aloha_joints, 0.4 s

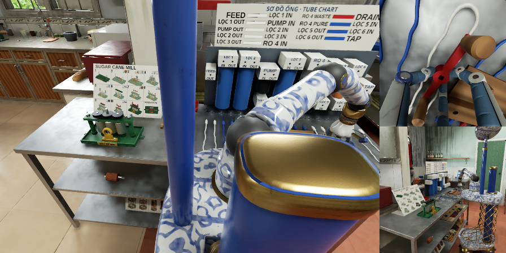R joints 47 71 -14 53 16 57 -146, 435 -494 23, 1 0 -100, 8 100 0, 26, tips 0 -25 146, 17 11 146, -15 10 145. Torso joints 581. Base. Camera -317 106 649, 80 8 -59, 11 -99 0
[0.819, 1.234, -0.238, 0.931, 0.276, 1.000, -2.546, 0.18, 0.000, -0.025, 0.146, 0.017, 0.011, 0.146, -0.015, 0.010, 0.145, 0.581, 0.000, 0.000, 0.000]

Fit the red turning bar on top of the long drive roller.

[0.817, 1.188, -0.239, 0.948, 0.268, 1.029, -2.543, 0.08, 0.000, -0.014, 0.142, 0.005, 0.002, 0.140, -0.005, 0.003, 0.140, 0.581, 0.000, 0.000, 0.000]
